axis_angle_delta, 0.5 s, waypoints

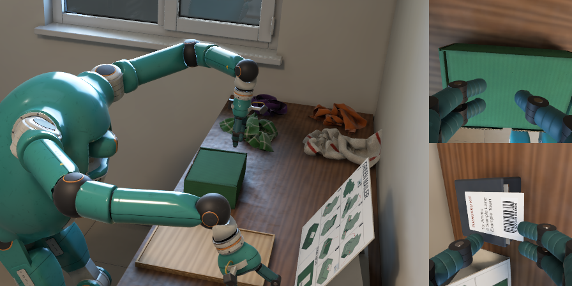R 705 -485 965, 51 1 -86, -86 0 -51, 36, tips 0 -27 145, 12 26 146, -12 27 146. L 506 263 993, -5 -1 -100, 6 -100 1, 29, tips 0 24 146, 12 -22 147, -12 -23 146. Base. Camera 777 -1507 1787, -17 89 -41, 97 22 7

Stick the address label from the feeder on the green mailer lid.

right position: 0.4 -0.5 -5.0; rotation: 0.00 0.01 -1.00 0.5; gripper: 3.5; thumb: 0.0 0.0 0.0; index: 0.0 -0.1 0.0; middle: 0.0 0.0 0.0
left position: 0.0 0.0 0.0; gripper: 3.0; thumb: 0.0 0.0 0.0; index: 0.0 0.0 0.0; middle: 0.0 0.0 0.0
base: 0.0 0.0 0.0
